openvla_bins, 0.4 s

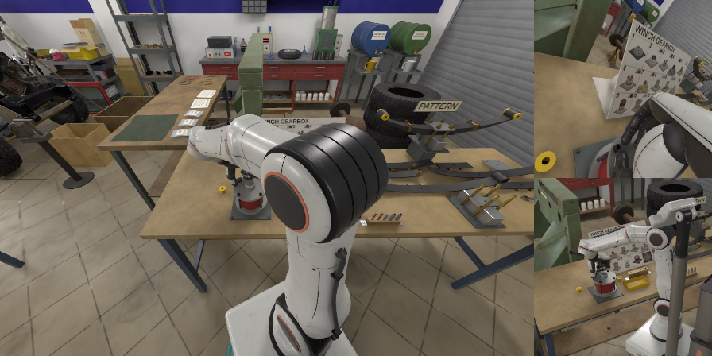R -99 13 776, -1 73 69, 70 -49 52, 1, tips 24 50 155, 25 83 156, 9 62 105, -14 57 94, -30 55 85. Base. Camera 650, 0 -73 -69

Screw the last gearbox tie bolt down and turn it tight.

119 121 135 128 128 128 2 129 128 128 128 129 129 128 128 128 128 128 128 128 128 128 128 128 128
